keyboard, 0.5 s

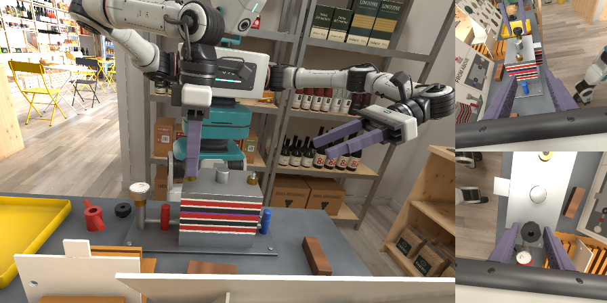R -48 222 430, 0 100 0, 12 0 -99, 48. L 251 172 494, -86 50 -7, -8 0 100, 56. Base. Camera 1265, 5 39 92, 99 -12 0

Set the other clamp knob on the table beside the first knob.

R> q9 x48
